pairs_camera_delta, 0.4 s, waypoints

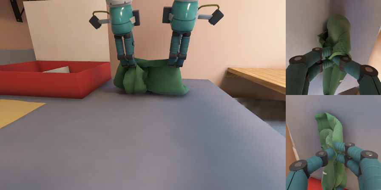R 93 -99 369, 1 71 70, -14 69 -71, 0, tips 0 -6 143, 12 9 145, -12 8 145. L -38 -104 390, 10 72 69, 11 -70 71, 0, tips 0 6 142, 12 -8 145, -12 -7 144. Base. Head 8 22. Camera 966, 0 -93 -37

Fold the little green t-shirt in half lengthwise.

R: position x=-4 y=+39 z=-16 rotation rx=+1.8 ry=-0.2 rz=+0.0 thumb thumb_x=+0 thumb_y=+16 thumb_z=-8 index index_x=+0 index_y=-14 index_z=-7 middle middle_x=+0 middle_y=-14 middle_z=-7 | L: position x=-4 y=+40 z=-15 rotation rx=+2.3 ry=+0.0 rz=-0.3 thumb thumb_x=+0 thumb_y=-15 thumb_z=-8 index index_x=+0 index_y=+13 index_z=-6 middle middle_x=+0 middle_y=+13 middle_z=-6 | base forward=+0 left=+0 turn_left=+0.0 | head pan=+0.4 tilt=-0.1
